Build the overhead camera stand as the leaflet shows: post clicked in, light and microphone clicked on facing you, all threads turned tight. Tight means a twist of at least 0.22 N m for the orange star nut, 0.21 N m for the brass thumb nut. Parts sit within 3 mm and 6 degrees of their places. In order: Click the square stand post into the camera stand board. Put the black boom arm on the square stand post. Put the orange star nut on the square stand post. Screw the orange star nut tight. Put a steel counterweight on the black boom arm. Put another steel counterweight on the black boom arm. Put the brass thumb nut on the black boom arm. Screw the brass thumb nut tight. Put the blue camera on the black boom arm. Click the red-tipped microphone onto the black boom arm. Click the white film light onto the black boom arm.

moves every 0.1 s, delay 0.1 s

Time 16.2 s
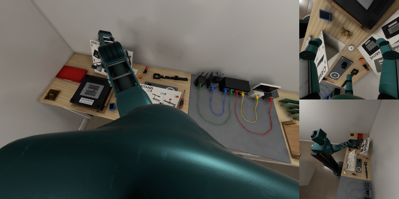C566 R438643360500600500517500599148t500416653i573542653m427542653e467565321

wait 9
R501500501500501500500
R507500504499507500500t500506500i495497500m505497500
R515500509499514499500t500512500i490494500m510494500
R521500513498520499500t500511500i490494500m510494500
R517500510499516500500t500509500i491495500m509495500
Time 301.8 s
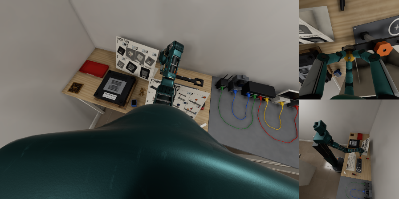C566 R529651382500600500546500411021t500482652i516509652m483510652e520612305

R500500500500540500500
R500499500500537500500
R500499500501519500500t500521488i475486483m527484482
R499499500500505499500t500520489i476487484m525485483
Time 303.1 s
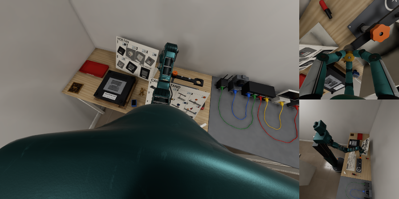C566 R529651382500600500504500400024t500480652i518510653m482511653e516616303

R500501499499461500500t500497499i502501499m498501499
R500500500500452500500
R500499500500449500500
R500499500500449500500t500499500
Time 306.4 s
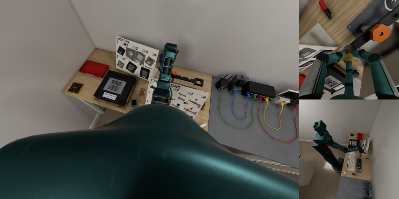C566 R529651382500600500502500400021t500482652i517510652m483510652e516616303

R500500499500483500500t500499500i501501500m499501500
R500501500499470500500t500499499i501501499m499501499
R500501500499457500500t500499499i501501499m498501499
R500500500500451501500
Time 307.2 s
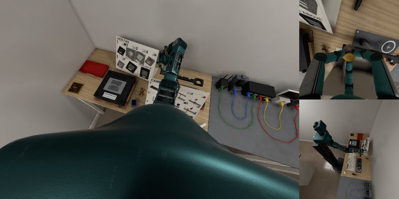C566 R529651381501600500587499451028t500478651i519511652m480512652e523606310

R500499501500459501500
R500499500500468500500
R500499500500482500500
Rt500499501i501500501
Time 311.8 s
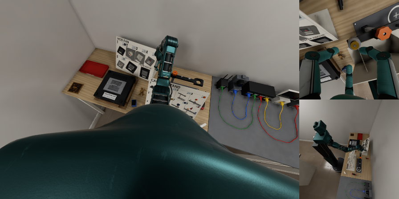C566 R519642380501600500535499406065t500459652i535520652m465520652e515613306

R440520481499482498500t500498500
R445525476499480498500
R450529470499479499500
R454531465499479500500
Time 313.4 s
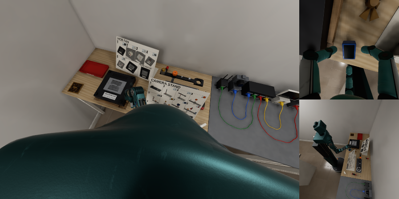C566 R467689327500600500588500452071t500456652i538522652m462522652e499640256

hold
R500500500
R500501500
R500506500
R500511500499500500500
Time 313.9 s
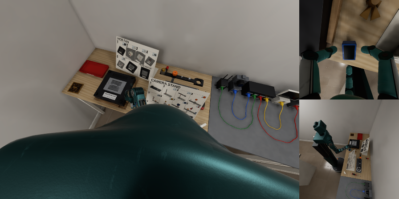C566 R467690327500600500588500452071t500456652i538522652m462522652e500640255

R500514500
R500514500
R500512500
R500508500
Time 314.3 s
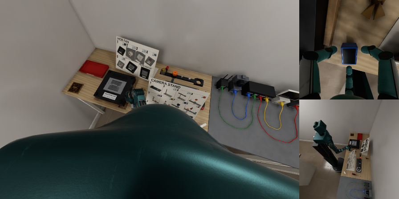C566 R467696327500600499588500452071t500456652i538522652m462522652e500640255

R500503500
R500501500
hold
hold
Rt500503500i498499500m502499500
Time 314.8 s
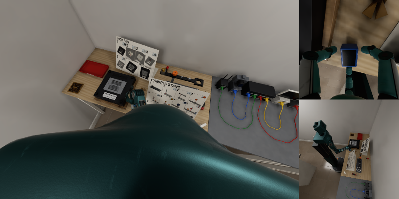C566 R467697327500600500588500452071t500456652i538522652m462522652e500640255

Rt500505500i496498500m504498500
hold
Rt500505500i496498500m504498500
Rt500505500i496498500m504498500
Rt500505500i496498500m504498500
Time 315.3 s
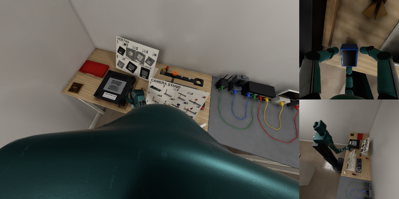C566 R467697327500600500588500452063t500461652i535520652m466520652e500640255

Rt500505500i496498500m504498500
Rt500505500i496498500m504498500
Rt500505500i496498500m504498500
Rt500505500i496498500m504498500
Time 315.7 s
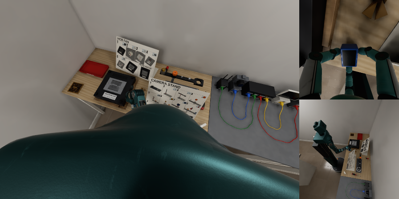C566 R467697327500600500588500452051t500467652i530517652m470517652e500640255

Rt500501500i499500500m500500501
Rt500504498i495497498m505497498
Rt500508497i489494496m511494496
Rt500511496i486492495m514492494
hold
Rm512493496
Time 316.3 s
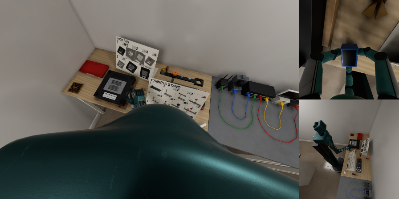C566 R467697327500600499588500452046t500470652i528516652m473515652e500640255

Rm511494496
hold
hold
R500489500
R500477501501499500500
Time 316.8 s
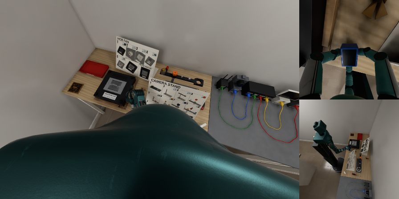C566 R467697327500600499588500452045t500470652i528516652m474515651e500640255

R501465507504495499500
R502459516507489496500
R504456528511480493500
R506457537515473489500
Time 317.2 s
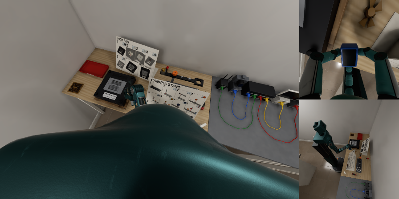C566 R468682332503600507593500462045t500470652i528516652m474515651e499640258

R509461543517469487500
R511465545517468485500i488492495
R513468545516469483500i488491495
R515470544516469482500i488491495
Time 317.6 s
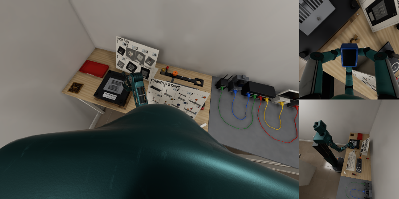C566 R472666350513593534599485504045t500470652i527516652m474515651e496637270

R519472543516469481500t500511496i488491495
R523473542515470480500i488491495
R527474540514470478500i488491495
R532475538513471477500i488491495
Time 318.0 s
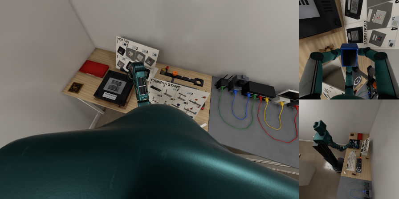C566 R480654369516578560581454538045t500470652i527516652m474515651e496632282

R536477534512472477500i488491496
R539478530511472477500i488491496
R542480524509473477500i488491495
R543481520508474477500i488490495m510493497
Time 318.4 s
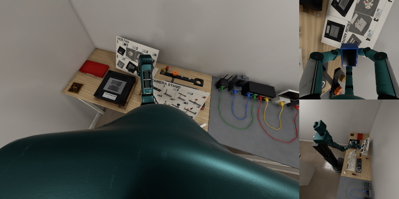C566 R496645383511562578541426553045t500470652i527516652m474515651e499628289

R545483516506474476500i488490495m510493497
R546483513503474475500i488490495m510493497
R547484508500475475500i489490495m510493496
R547484503498475476500i489490495m510493496
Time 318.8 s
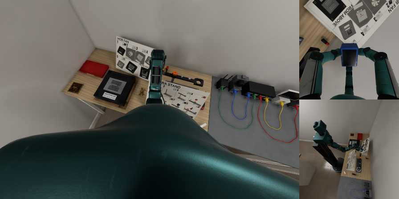C566 R514637390500555584493417555044t500470652i527516652m474515652e507625294

R547487498496475476500i489490495m510493496
R547489494494474476500i489490495m510493496
R548490491492474476500i489490495m510493496
R549491488491474477500i489490495m510493496
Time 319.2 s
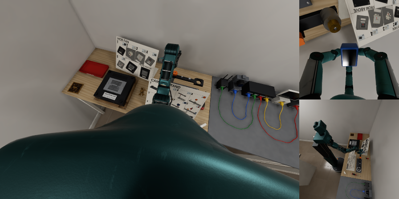C566 R534633388489562577447430548044t500470652i527516652m474515652e516620298

R548493485490473477500i489490495m510493496
R548494483489471477500i489489495m510493496
R548495481487470478500i489489495m510493496
R548496480487470479500i489489495m510493496
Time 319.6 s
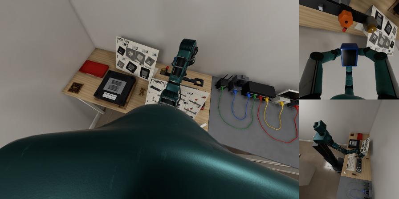C566 R554630382483577561413460528044t500470652i527516652m474515652e526615300

R547498478487470479500i489489495m509493496
R546501477486469480500i489489495m509493496
R544503477485468482500i489489495m509493496
R543505478484468483500i489489495m509493496
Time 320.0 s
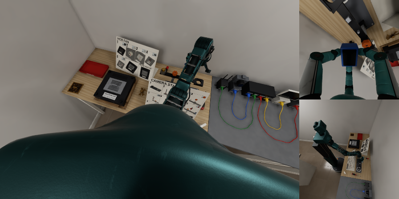C566 R574631372486592537401489490044t500470652i527516652m474515652e535611301

R541509478484468485500i489489495m509493496
R539513479485469487500i489489495m509493497
R533519481487473490500i489489495m509493497
R526523485489478492500i489489495m509493497
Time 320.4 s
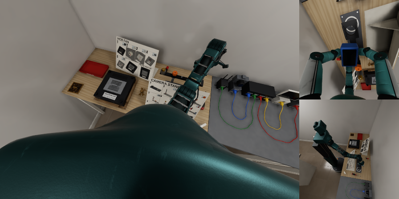C566 R591635363494599510414500449045t500470652i527516652m474515652e543606300

R517525490493486494500i489489495m509493496
R509522494496492497500i489489495m509493496
R502513497i489489495m509493496
Ri489489494m509493496
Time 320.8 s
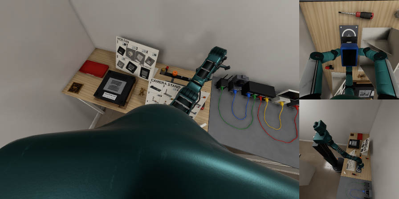C566 R598645359499600500425499434044t500470652i527516652m474515652e545606298

R499499500501500499500i489489495m509493497
Ri489489495m509493497
R500500500i489488495m509493496
Ri489488495m509493496
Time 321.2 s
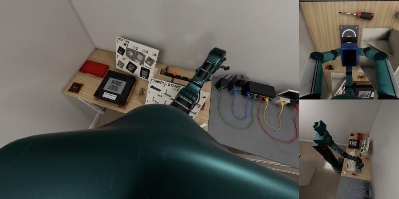C566 R598645359500600500425501433044t500470652i527516652m474515652e545607297

Ri489488495m509493496
Ri489488495m508493496
R499501500i489488495m508493496
R499502500i489488495m508493497
R499504500i489488495m508493497
R500504500i489488495m508493497
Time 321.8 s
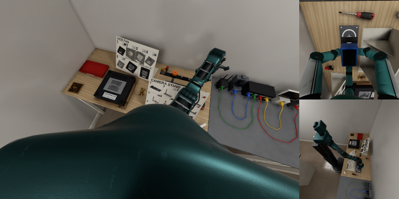C566 R597646359500600500425500433045t500470652i527516652m474515652e545607297

R500504500500501500500i489488495m508493497
R500503500i489488495m508493497
R499504500i489488495m508493497
R499505500i489488495m508493497
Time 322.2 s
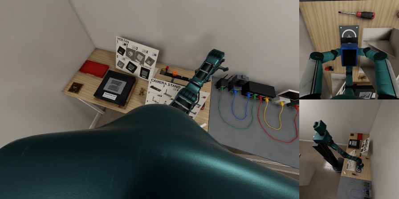C566 R597648359500600500425500434045t500470652i527516652m474515652e545608297

R499505500i489488495m508493497
R500504500i489488495m508493497
R500505500i489488495m508493497
R500505500i489488495m508493497
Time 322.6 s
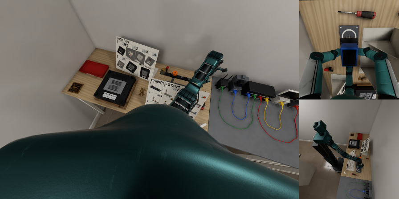C566 R597650359500600500425500434045t500470652i527516652m474515652e544608297

R500505500i489488495m508493497
R500504500t500512496i489488495m508493497
R500505500i489488495m508493497
R500505500t500511496i489488495m508493497
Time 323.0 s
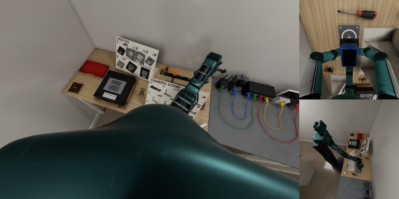C566 R597652359500600500425500434045t500470652i527516652m474515652e544609296

R500505500i489488495m508493497
R500505499i490487495m508493497
R500505499i490487495m507493497
R500505500i490487495m507493497
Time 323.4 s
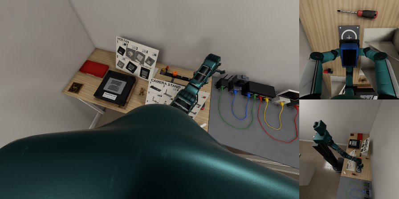C566 R597655359500600500425500434045t500470652i527516652m474515652e544609296

Ri490487495m507493497
R499501500i490487495m507493497
Ri490487495m507493497
Ri490487495m507493497
Ri490487495m507493497
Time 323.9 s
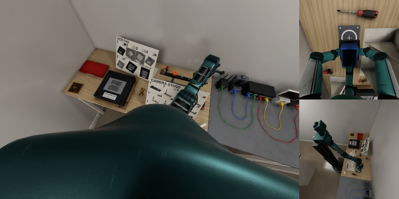C566 R597656359500600500425500434045t500470652i527516651m474515652e544610296

Ri490487495m507494497
Ri490487495m507494497
Ri490487495m507494497
Ri490487495m507494497
Ri490487495m507493497
Ri490487494m507493497
Ri490487494m507493497
R499501500t500506499i495493498m503497499
Rt500499500i500500501m501500500
Ri501500500m499500500
Rt500499500i501501500m498501500
Rt500499500i502501500m498501500
Rt500498500i502501500m497502500
Rt500490500i507504500m493504500
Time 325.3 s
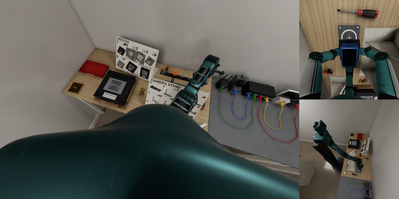C566 R597656359500600500425500434050t500467652i530517652m472516652e544610296

Rt500491500m493504500
hold
hold
hold
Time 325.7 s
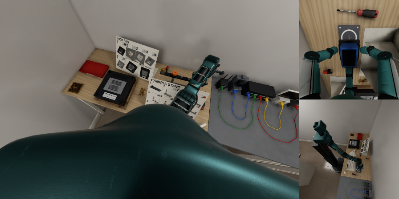C566 R597656359500600500425500434066t500458652i536521652m465520652e544610296

Rm499501500
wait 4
R500499500
hold
hold
hold
R500490500t500502500i497498500m503499500
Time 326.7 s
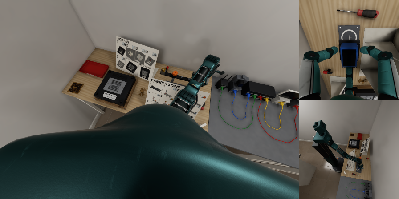C566 R597656359500600500425500434067t500458652i536521652m464521652e544610296

R500479499t500506499i493496499m507496499
R497469497501503501500t500501500i500500501m500500501
R493464494502506502500
R486461487502507502500t500497501i503502501
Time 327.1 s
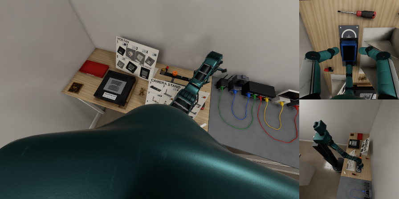C566 R597649358500600501424500435059t500462652i532519652m468519652e544609296

R480462480502506502500
R475466475502504503500t500499500
R474468473
R477472475501500503500
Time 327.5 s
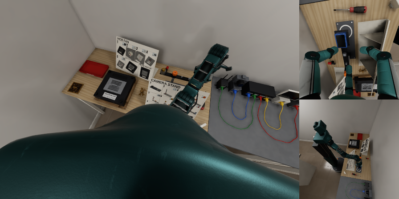C566 R589633351498600505419501442065t500459653i535520653m465520653e542612294

R480476479501500502500
R484481483501500502500
R487486487
R493492493
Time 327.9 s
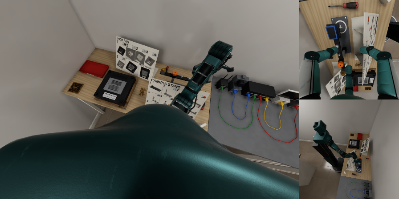C566 R581623342496600508418501442065t500459652i535520653m465520653e541614293

hold
R500500500
hold
hold
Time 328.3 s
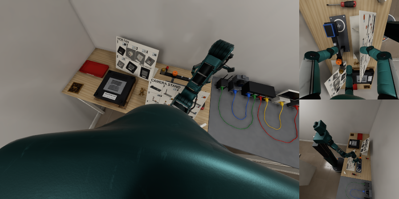C566 R579621340495600508418500442065t500459652i535520653m465520653e541614293

hold
B503500501
B512500504
B525500509
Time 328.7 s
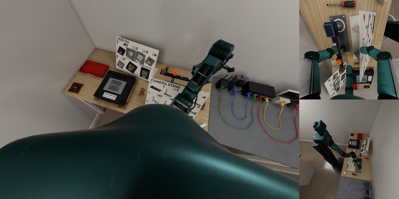C566 R579621341495600508419500442065t500459652i535520653m465520653e542614293

B539500514
B550501517
B558501520
B563501522
